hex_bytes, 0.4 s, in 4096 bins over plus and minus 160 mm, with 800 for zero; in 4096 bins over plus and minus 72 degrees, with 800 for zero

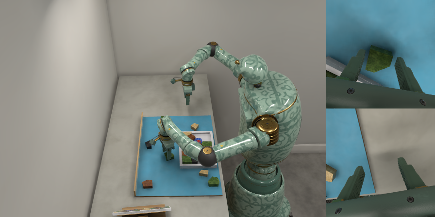R 98 1274 1694, 0 100 0, -7 0 100, 61. L -33 1335 1299, 0 100 0, -38 0 92, 55. Base. Camera 1379, -2 62 78, 100 4 0

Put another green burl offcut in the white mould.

8008008008008008007147FC8028498008008007F8800800800
